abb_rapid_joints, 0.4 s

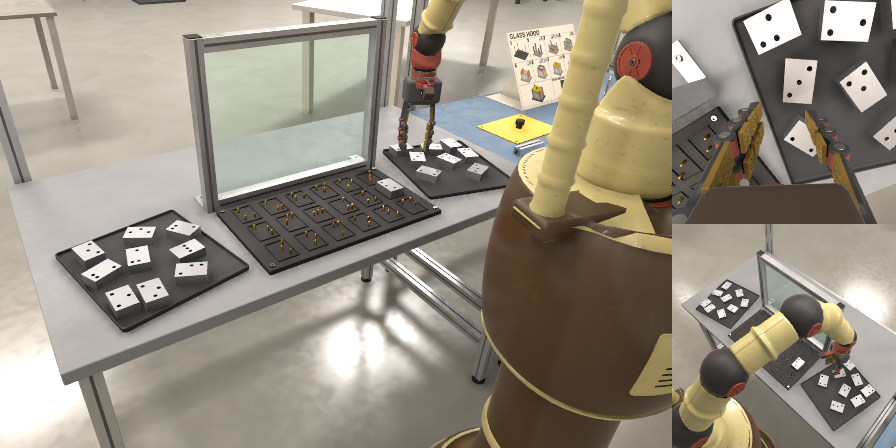R joints -4 41 25 82 1 32 16, 654 51 81, -1 1 -100, -21 -98 0, 52. Torso joints 358. Base. Camera -526 680 648, 80 -28 -54, -31 -95 4
MoveAbsJ [-4.4,40.8,25.5,81.7,0.8,32.3,16.0], vmax, fine, tool0;
g_MoveTo 52.4;
Set_torso [358.5];
Set_base [0.0,0.0,0.0];

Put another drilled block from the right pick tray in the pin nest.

MoveAbsJ [-1.9,44.9,24.3,77.1,-0.3,33.2,20.9], vmax, fine, tool0;
Set_base [0.2,-0.1,0.0];
